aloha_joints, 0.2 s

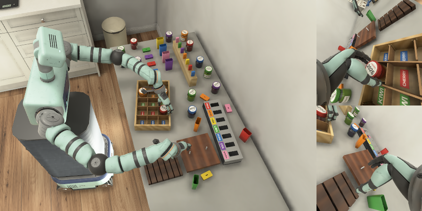R joints 78 64 -48 59 116 -78 0, 674 -359 983, 0 0 -100, 87 50 0, 72, tips 12 -3 105, 18 81 105, 3 82 105. L joints 85 20 -50 62 88 -76 24, 630 -62 926, -2 -2 -100, -64 77 0, 64, tips 12 -1 105, 18 -77 106, 3 -77 105. Torso joints 199. Base. Camera 520 -878 2158, 5 56 -82, 100 -9 0
[1.484, 0.357, -0.881, 1.082, 1.537, -1.319, 0.421, 0.79, 0.012, -0.001, 0.105, 0.018, -0.077, 0.106, 0.003, -0.077, 0.105, 1.362, 1.116, -0.840, 1.029, 2.019, -1.353, 0.006, 0.89, 0.012, -0.003, 0.105, 0.018, 0.081, 0.105, 0.003, 0.082, 0.105, 0.199, 0.000, 0.000, 0.000]

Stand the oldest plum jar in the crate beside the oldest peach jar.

[1.491, 0.359, -0.877, 1.080, 1.544, -1.327, 0.422, 0.79, 0.013, -0.001, 0.105, 0.018, -0.077, 0.106, 0.003, -0.077, 0.105, 1.362, 1.117, -0.840, 1.030, 2.019, -1.353, 0.007, 0.89, 0.013, -0.003, 0.105, 0.018, 0.082, 0.105, 0.004, 0.082, 0.105, 0.199, 0.000, 0.000, 0.000]
